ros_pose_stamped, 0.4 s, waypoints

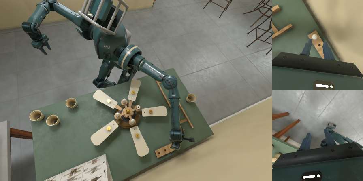R 372 -356 195, 0 0 -100, -91 -42 0, 44. L 241 833 116, -10 44 -89, 95 30 3, 37. Base. Camera 519 558 1024, -39 -20 -90, -64 76 11
right_pose: {position: {x: 0.3721, y: -0.3560, z: 0.1954}, orientation: {x: -0.842, y: 0.540, z: 0.002, w: 0.000}}
right_gripper: {position: 0.0435}
left_pose: {position: {x: 0.2412, y: 0.8332, z: 0.1160}, orientation: {x: -0.574, y: -0.786, z: -0.150, w: 0.175}}
left_gripper: {position: 0.0368}
base: {forward: 0.0000, left: 0.0000, turn_left: 0.000}

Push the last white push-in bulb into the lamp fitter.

right_pose: {position: {x: 0.3722, y: -0.3561, z: 0.1952}, orientation: {x: -0.842, y: 0.540, z: 0.002, w: 0.000}}
left_pose: {position: {x: 0.2286, y: 0.8573, z: 0.0936}, orientation: {x: -0.625, y: -0.737, z: -0.169, w: 0.195}}
base: {forward: 0.0001, left: 0.0000, turn_left: 0.000}
